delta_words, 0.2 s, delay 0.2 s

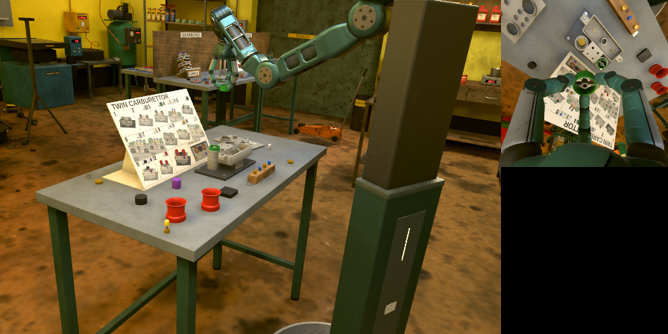R -79 230 1484, 0 100 0, -26 0 -96, 34, tips 0 -25 152, 22 13 152, -22 13 152. Base. Camera 545, 2 35 94, 100 -7 0

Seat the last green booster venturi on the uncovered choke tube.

R right 7 down 39 away 2 cw 9 close 15t500510496i485494494m515493493 B500500500
